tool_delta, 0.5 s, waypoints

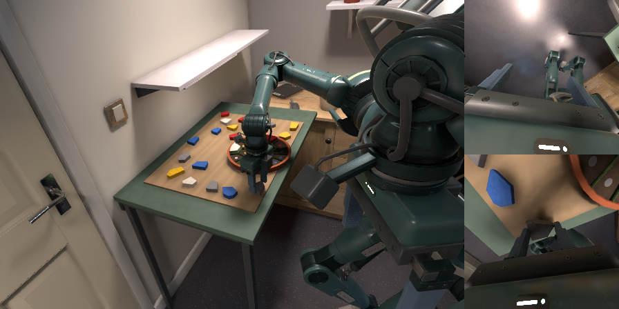R 28 577 685, 0 100 0, 62 0 78, 50. L 129 279 190, 0 100 0, -6 0 100, 110. Base. Camera 626, -5 55 83, 100 10 0

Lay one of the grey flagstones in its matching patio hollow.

R522522475500500436493 L500500500 B500500500
